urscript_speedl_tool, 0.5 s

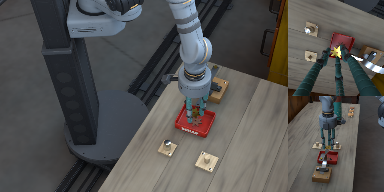R 95 1127 867, 0 100 2, -52 -1 85, 39. Base. Camera 1212, -5 76 64, 100 6 0

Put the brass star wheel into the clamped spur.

speedl(in_tool([-0.018, 0.010, 0.001, 0.00, 0.00, 0.00]), a=5)
rq_move(197)
set_base([0.000, 0.000, 0.000])
